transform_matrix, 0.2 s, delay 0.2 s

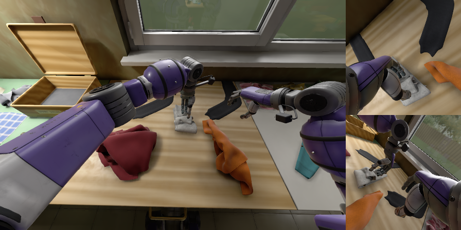R 470 -263 932, 15 8 -98, 87 46 18, 55, tips 15 12 124, 21 82 126, 4 82 125, -12 82 122. L 514 -76 844, -61 6 -79, -79 7 61, 45, tips 15 -17 124, 21 -77 125, 4 -77 125, -12 -78 122. Base. Head 0 53. Camera 165 0 1293, 61 0 -79, 0 -100 0
right matrix: -0.466 0.871 0.155 0.470 0.885 0.459 0.083 -0.263 0.001 0.176 -0.984 0.932; gripper: 0.055; thumb: 0.015 0.012 0.124; index: 0.021 0.082 0.126; middle: 0.004 0.082 0.125; ring: -0.012 0.082 0.122
left matrix: -0.092 -0.789 -0.607 0.514 -0.996 0.072 0.057 -0.076 -0.001 0.610 -0.793 0.844; gripper: 0.045; thumb: 0.015 -0.017 0.124; index: 0.021 -0.077 0.125; middle: 0.004 -0.077 0.125; ring: -0.012 -0.078 0.122
base: 0.000 0.000 0.000
head: 0.000 0.919

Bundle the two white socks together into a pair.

right matrix: -0.466 0.871 0.154 0.470 0.885 0.459 0.083 -0.263 0.002 0.175 -0.985 0.932; gripper: 0.056; index: 0.021 0.083 0.125; middle: 0.004 0.081 0.126; ring: -0.012 0.083 0.121
left matrix: -0.091 -0.887 -0.453 0.521 -0.996 0.081 0.042 -0.076 0.000 0.455 -0.890 0.877; gripper: 0.060; thumb: 0.015 -0.010 0.124; index: 0.021 -0.084 0.125; middle: 0.004 -0.084 0.125; ring: -0.012 -0.084 0.122
